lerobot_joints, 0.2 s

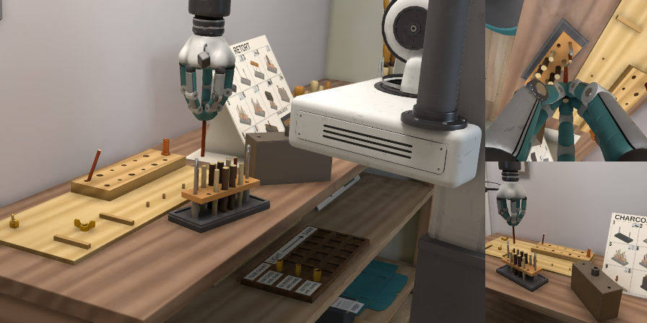R joints -9 15 127 0 38 25, 468 64 219, 1 0 -100, 96 -27 1, 2, tips 0 -9 146, 8 -3 147, 5 7 147, -6 8 147, -10 -3 147. Torso joints 745. Base. Camera -531 1188 580, 60 -75 -29, -77 -64 6
{"j1.pos": -8.9, "j2.pos": 14.9, "j3.pos": 126.6, "j4.pos": -0.3, "j5.pos": 38.1, "j6.pos": 24.6, "grip.pos": 1, "thumb_x.pos": 0.0, "thumb_y.pos": -8.9, "thumb_z.pos": 146.3, "index_x.pos": 7.8, "index_y.pos": -2.6, "index_z.pos": 147.3, "middle_x.pos": 4.9, "middle_y.pos": 7.1, "middle_z.pos": 147.3, "ring_x.pos": -5.7, "ring_y.pos": 7.9, "ring_z.pos": 147.5, "little_x.pos": -9.7, "little_y.pos": -2.6, "little_z.pos": 147.1, "t1.pos": 745.1, "forward.pos": 0.0, "left.pos": 0.0, "turn_left.pos": 0.0}

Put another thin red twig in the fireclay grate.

{"j1.pos": -10.2, "j2.pos": 15.0, "j3.pos": 130.3, "j4.pos": 0.3, "j5.pos": 34.9, "j6.pos": 27.4, "grip.pos": 0, "thumb_x.pos": 0.0, "thumb_y.pos": -0.3, "thumb_z.pos": 141.7, "index_x.pos": -6.5, "index_y.pos": 2.6, "index_z.pos": 137.6, "middle_x.pos": -3.8, "middle_y.pos": -5.1, "middle_z.pos": 138.7, "ring_x.pos": 1.7, "ring_y.pos": -6.0, "ring_z.pos": 137.7, "little_x.pos": 3.6, "little_y.pos": 3.0, "little_z.pos": 139.0, "t1.pos": 745.1, "forward.pos": 0.0, "left.pos": -0.1, "turn_left.pos": 0.0}
